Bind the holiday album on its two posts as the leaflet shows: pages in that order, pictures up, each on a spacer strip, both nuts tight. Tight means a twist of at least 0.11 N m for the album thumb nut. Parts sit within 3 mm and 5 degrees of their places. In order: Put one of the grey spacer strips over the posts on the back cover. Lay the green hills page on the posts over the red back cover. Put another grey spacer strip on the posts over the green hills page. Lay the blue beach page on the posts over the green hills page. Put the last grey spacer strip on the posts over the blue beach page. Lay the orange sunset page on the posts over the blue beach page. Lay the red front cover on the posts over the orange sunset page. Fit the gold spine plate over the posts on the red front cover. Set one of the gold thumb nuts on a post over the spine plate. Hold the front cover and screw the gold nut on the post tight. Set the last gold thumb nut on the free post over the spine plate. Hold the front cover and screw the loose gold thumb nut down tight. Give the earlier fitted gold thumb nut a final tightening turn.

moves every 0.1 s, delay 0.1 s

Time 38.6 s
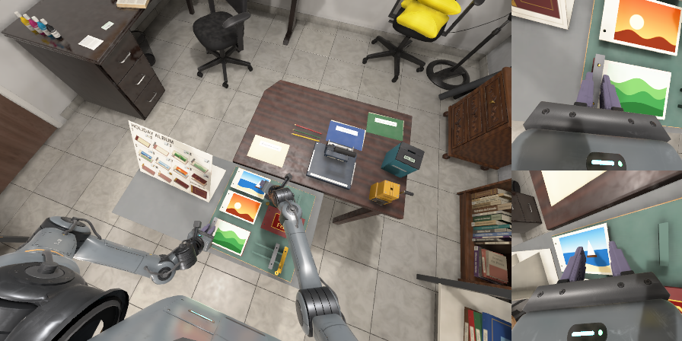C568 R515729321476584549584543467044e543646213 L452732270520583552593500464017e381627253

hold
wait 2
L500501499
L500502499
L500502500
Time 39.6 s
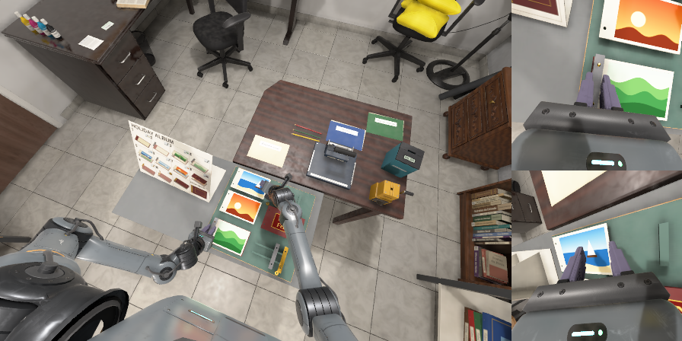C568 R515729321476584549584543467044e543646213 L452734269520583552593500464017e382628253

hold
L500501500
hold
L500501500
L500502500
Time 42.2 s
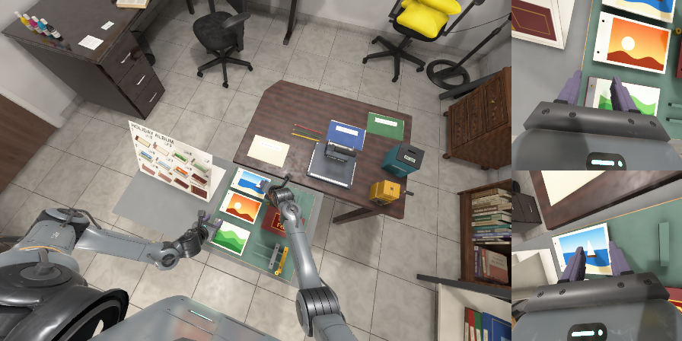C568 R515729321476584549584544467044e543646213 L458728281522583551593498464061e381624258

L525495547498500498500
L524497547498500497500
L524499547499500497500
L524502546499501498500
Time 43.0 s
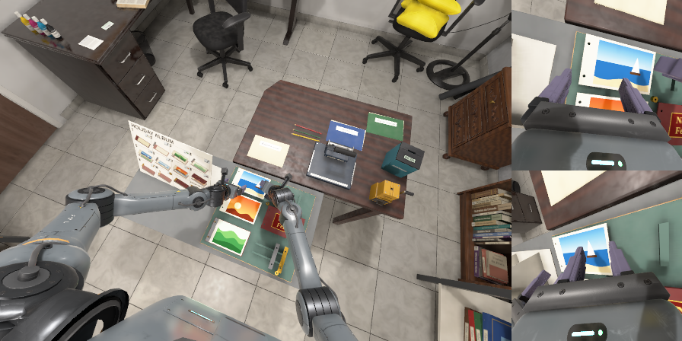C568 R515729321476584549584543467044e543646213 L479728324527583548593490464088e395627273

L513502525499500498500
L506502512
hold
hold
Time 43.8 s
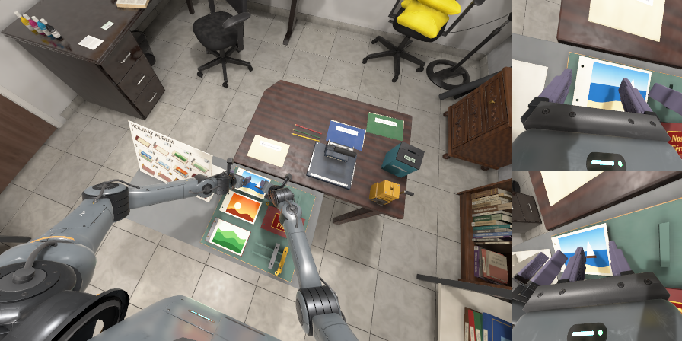C568 R515730321476584549584544467044e543646214 L484730333529583547593488464088e403629277

R498512500 L501513498
R498510500e504497508 L501511499500499500500
R498507501e506497508 L502507499
R498504501 L504503499
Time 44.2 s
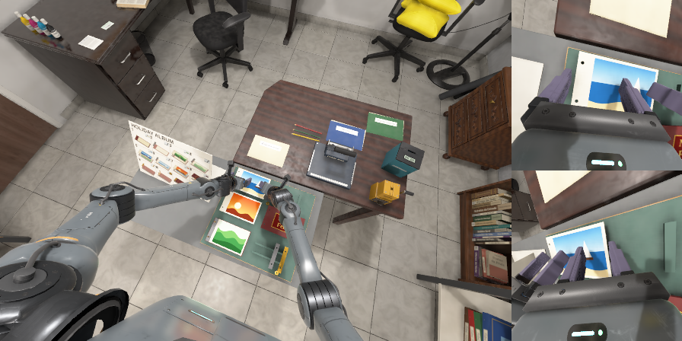C568 R514735322475584548584544468044e544645217 L484735332529583547593488465088e406631276

R497501501 L503501499
R497500502 L502500499
R498500501 L502500499
hold
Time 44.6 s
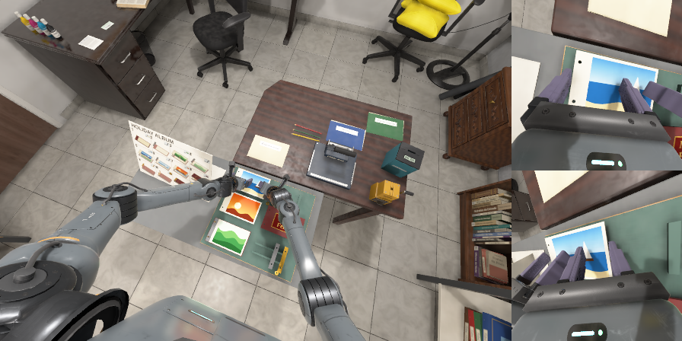C568 R514736322475584548584543468044e544644219 L485736332529583547593488465088e408631276

hold
R498496500 L502496499
R498491498 L501491497
R496487489 L499487488
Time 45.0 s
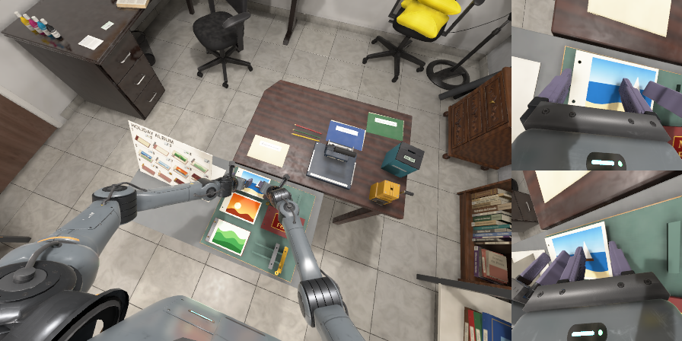C568 R513734322476584548584543468044e544644219 L485735332528583548593488465088e407631276

R494485479 L497485477
R491486467 L495486466
R490487461 L494488460
R490491456 L493491456
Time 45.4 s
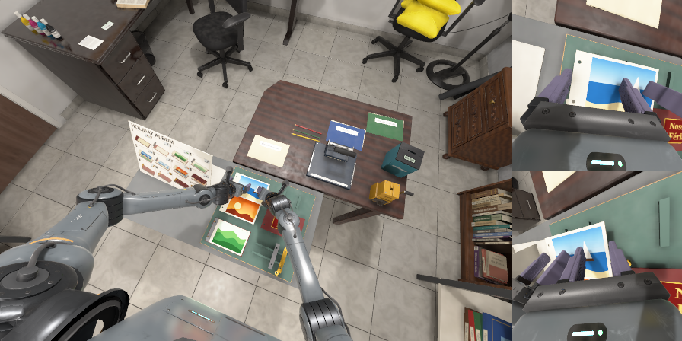C568 R511728311476584548584543468044e545648206 L483729321528583548593488465088e400629274

R489495454 L493495453
R488498452 L493498451
R488498452e503498455 L492499451
R489499453e501496457 L492499452
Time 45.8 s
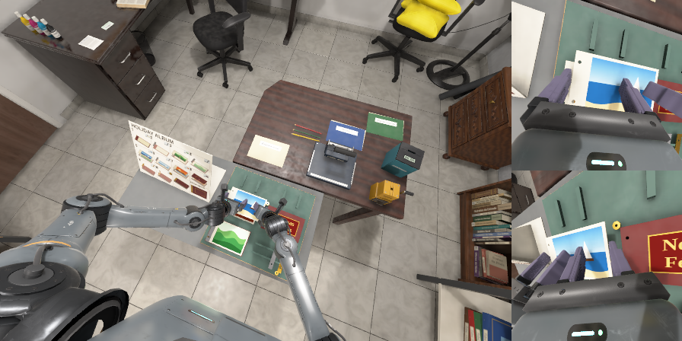C568 R508726291476584548584543467044e548650185 L480727300528583547593488465088e392628268

R489501454e503494460 L492500453
R489502455e504493463 L493502454
R490502457e504492466 L494503455
R490503458e504491468 L493503456
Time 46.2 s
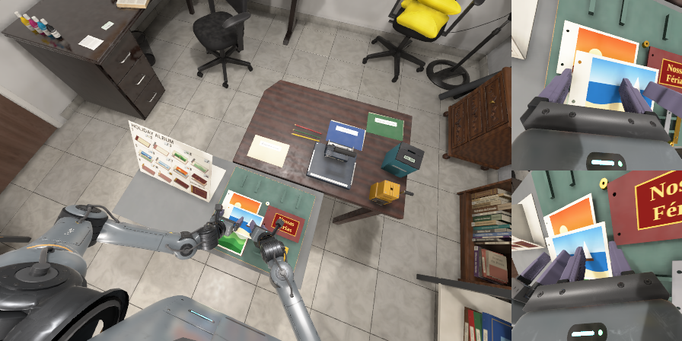C568 R504727270476584548584543467044e550648168 L476728280528583547593488465088e389629261

R490503459e504490471 L494503458
R491502467e503491477 L495502466
R493501477e502494484 L497501476
R495500489e501496491 L499500487
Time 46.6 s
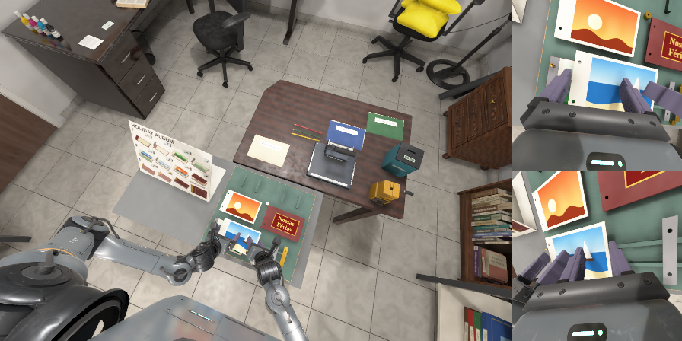C568 R501728254476584548584543467044e552644156 L473729264528583547593488465088e389633254

R497500495e500498495 L501500495
L502500498
hold
hold
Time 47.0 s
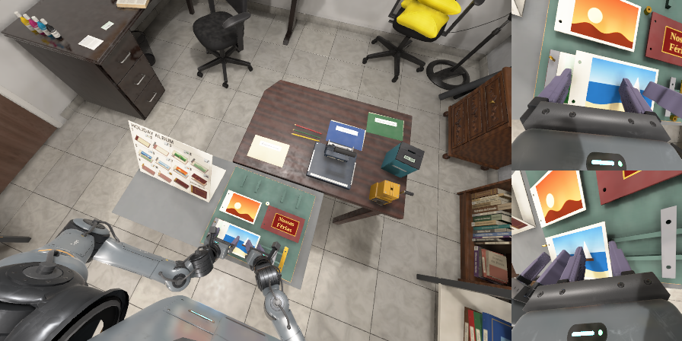C568 R500728252476584548584543467044e552643153 L472729262528583548593488465088e390633253

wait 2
R493499502 L497500501
R487500505 L490500504
R479500509 L483500507
R475500511 L479500510
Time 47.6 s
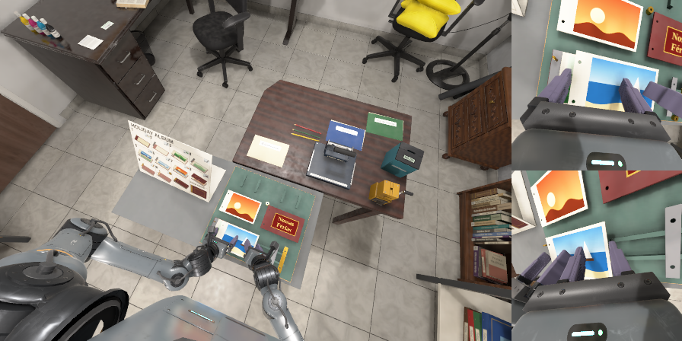C568 R498728253476584548584543468044e550644155 L470729263528583547593488465088e388632253

R476500509 L480500509
R481500507 L485501506
R489501504 L493502503
R495503502 L499503501
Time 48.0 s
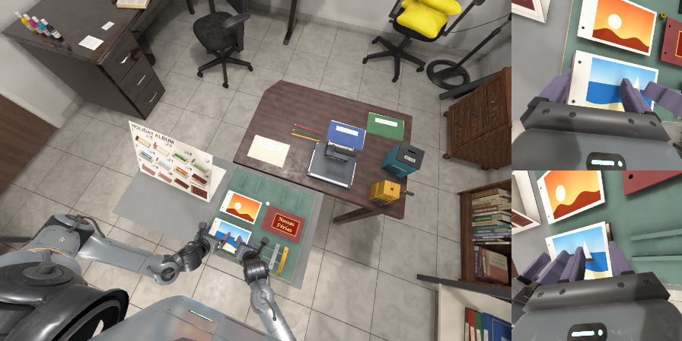C568 R489729256476584548584543467044e545645159 L461729266528583548593488465088e383627255

R498504501 L501504500
R498505500 L502505499
R498504500 L502504499
R499502501 L502503499
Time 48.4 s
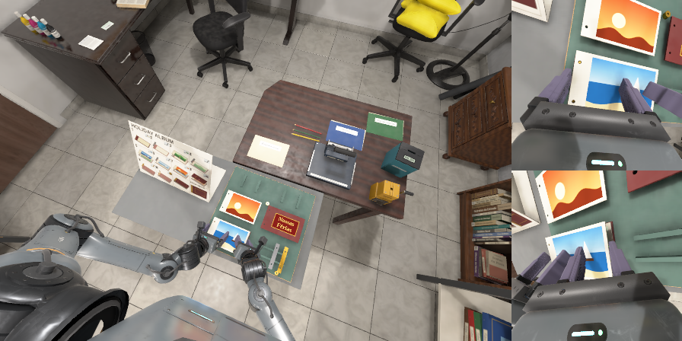C568 R488731257476584548584543467044e544646161 L460731267528583548593488465088e383627255

Re496499499
R498500501
hold
hold
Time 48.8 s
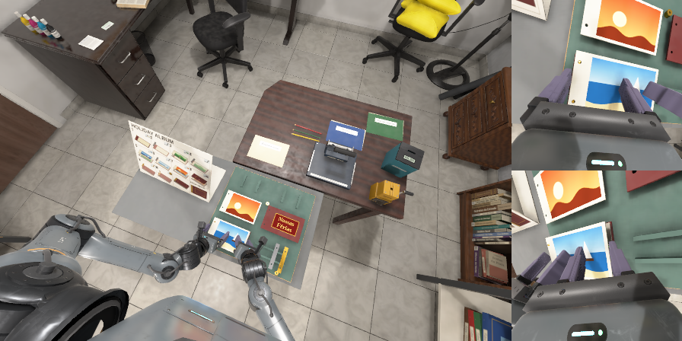C568 R488732257476584548584543468044e543646161 L460732267528583548593488465088e383628254

L502500499
R498500500 L502501499
R498501500 L502501499
L502501499
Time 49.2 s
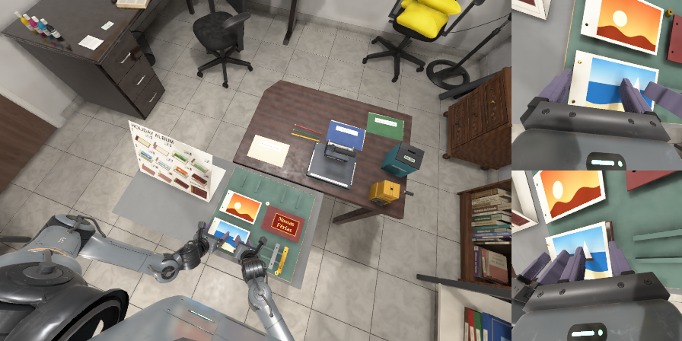C568 R488732257476584548584543468044e543646161 L460733267528583548593488465088e383628254

R498501501
L502501499
hold
L502500499500501499500
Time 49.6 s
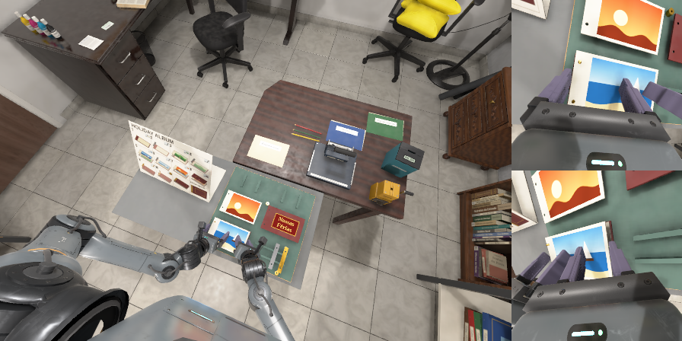C568 R488733257476584548584543468044e543646161 L460733267528583548593488465088e383628254

R498500501 L502500499
hold
L502501500
R499500500
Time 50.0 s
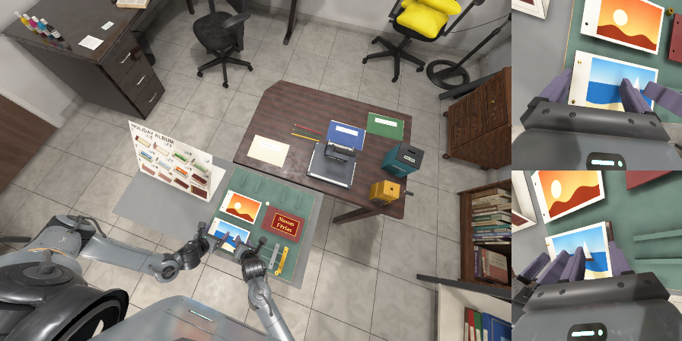C568 R488733257476584548584543467044e543646161 L460733267529583548593488464088e383628254

L502500499
L502500499
R498501501 L502501499
hold
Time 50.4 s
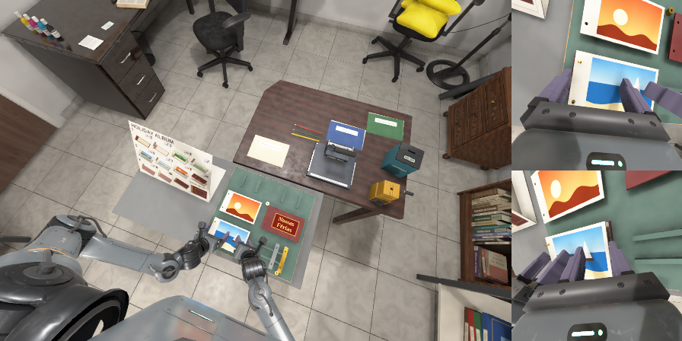C568 R488733257476584548584543468044e543646161 L460734267529583548593488464088e384628254

hold
L502500499
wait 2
R499501500 L502501499e502500504
R499503500 L502502499
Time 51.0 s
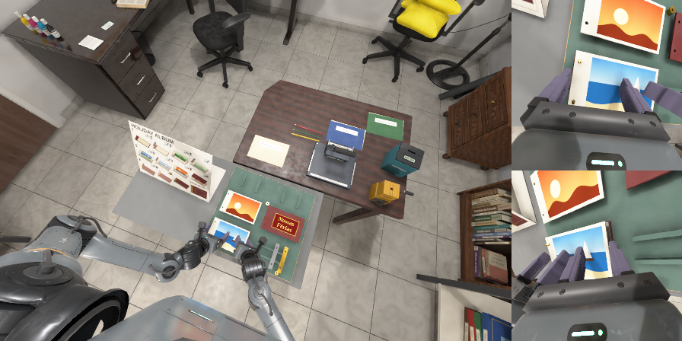C568 R488734257476584548584543467044e543646162 L460734267529583548593488464088e384628254

R500504500 L501502500
R500504500 L500502500
R502503499 L498501501
R504501499 L497500502
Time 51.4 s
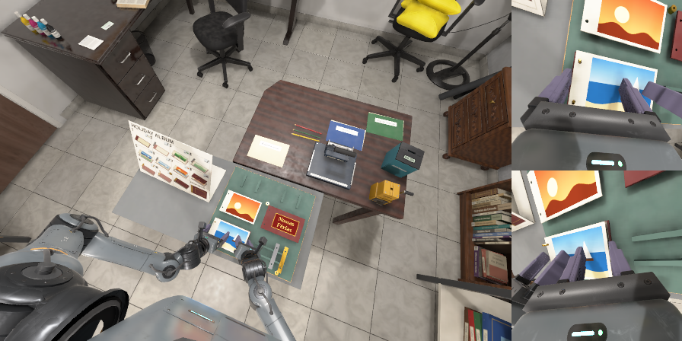C568 R488735257475584548584543468044e543646162 L460735267529583547593488464088e384629255

R504500498 L496500502
R503500499
hold
L499500501
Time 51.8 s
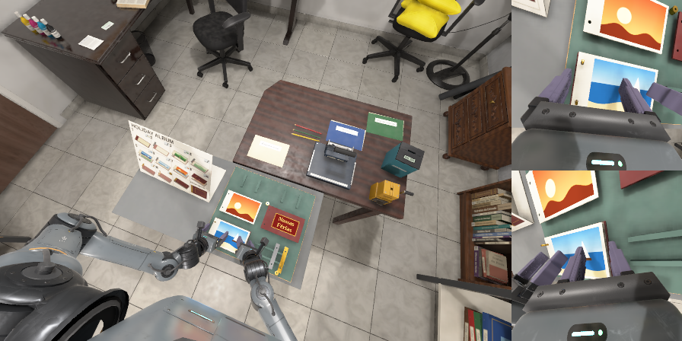C568 R490736256475584548584543468044e544646162 L459735267529583547593488464088e384628255

hold
hold
R502492499 L498493500
R505484499 L499485500500500501460
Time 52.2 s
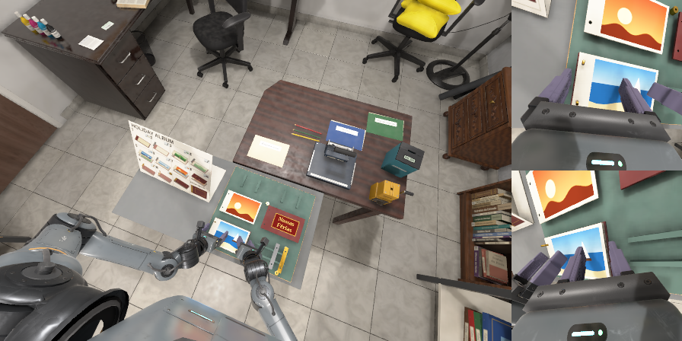C568 R490735256475584548584543468044e544646162 L459735267529583547593488464088e384628255

R512479503 L508482496500500501460
R521477510499500501500 L522484492501500501460
R532482519497499501500e513501501 L537490486501500501500
R540488526497498501500e513504509 L547495481501500502460
